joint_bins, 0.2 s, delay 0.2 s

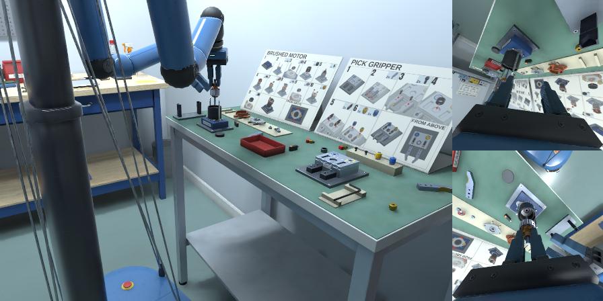R joints -33 12 109 1 -109 -7, 454 29 174, 16 13 -98, -64 77 0, 16. L joints 12 -1 104 50 -93 -68, 479 127 137, 26 -73 -64, 90 41 -10, 56. Torso joints 843. Base. Camera -353 -926 380, 63 69 -36, 74 -67 1

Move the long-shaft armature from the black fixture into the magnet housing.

128 128 128 128 128 128 23 108 149 111 76 112 149 153 128 128 128 128
